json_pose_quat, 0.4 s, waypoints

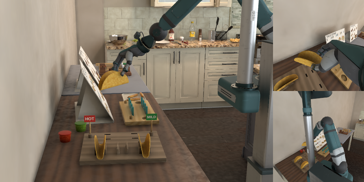R 266 586 307, -29 45 -85, 85 52 -2, 36, tips 15 21 124, 21 72 126, 4 71 125. Base. Camera -1191 688 597, 96 -12 -25, -12 -99 -1
{"arm": {"position": [0.266, 0.586, 0.307], "rotation": [0.248, -0.472, -0.836, -0.127], "gripper": 0.036, "thumb": [0.015, 0.021, 0.124], "index": [0.021, 0.072, 0.126], "middle": [0.004, 0.071, 0.125]}, "base": [0.000, 0.000, 0.000]}

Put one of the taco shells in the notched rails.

{"arm": {"position": [0.381, 0.527, 0.247], "rotation": [0.238, -0.557, -0.778, -0.169], "gripper": 0.021, "thumb": [0.015, 0.025, 0.124], "index": [0.021, 0.070, 0.125], "middle": [0.004, 0.069, 0.125]}}
